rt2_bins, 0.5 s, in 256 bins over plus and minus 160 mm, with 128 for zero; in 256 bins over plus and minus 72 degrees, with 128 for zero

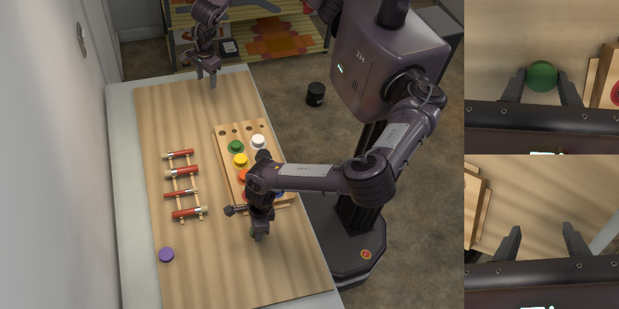R 476 -347 144, 0 1 -100, 43 -90 -1, 60. L 484 223 25, 0 1 -100, -21 -98 0, 45. Base. Camera 758 803 1204, -20 -59 -78, -95 31 0

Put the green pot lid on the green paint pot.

0 128 128 128 128 128 128 117 127 124 147 128 128 128 175 128 128 128
